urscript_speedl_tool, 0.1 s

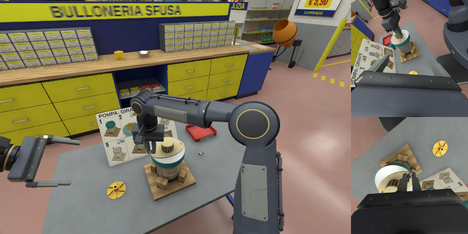R -97 478 419, 0 100 0, -100 0 5, 12. L -318 390 295, 81 51 30, 9 40 -91, 110. Camera 739, 0 60 80, 100 0 0

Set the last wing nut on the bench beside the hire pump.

speedl(in_tool([0.231, -0.020, -0.005, 0.01, -0.02, 0.72]), a=5) # right
rq_move(255) # right
speedl(in_tool([0.000, 0.003, -0.003, 0.00, 0.00, 0.00]), a=5) # left
rq_move(0) # left
